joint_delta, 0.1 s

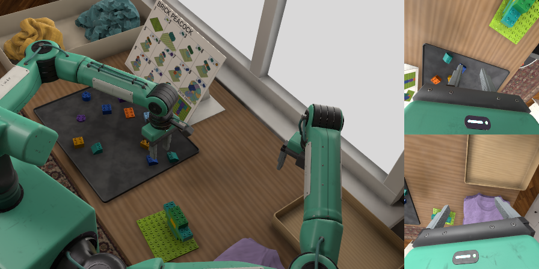R joints 105 57 -89 85 -83 105 -151, 623 -417 279, -1 0 -100, 0 -100 0, 110. L joints 91 18 -88 97 91 -91 -17, 550 -9 142, 0 0 -100, -99 12 0, 43. Torso joints 525. Camera -204 -578 1225, 60 34 -73, 58 -81 10

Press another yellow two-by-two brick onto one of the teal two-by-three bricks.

R498501499502499497500500 L481544488488474514480500 T502
